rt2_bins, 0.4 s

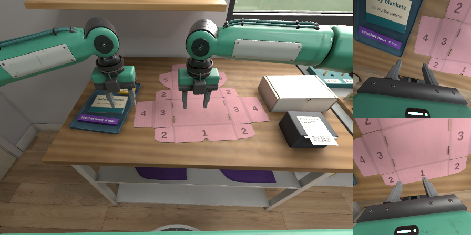R 528 -66 129, 0 0 -100, 1 -100 0, 56. L 534 170 133, -1 0 -100, 5 -100 0, 56. Base. Head -1 49. Camera 134 -1 514, 66 -1 -75, -1 -100 0

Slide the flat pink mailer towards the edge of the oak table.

0 157 46 103 129 127 133 226 146 73 101 129 128 128 226 128 128 128 128 128
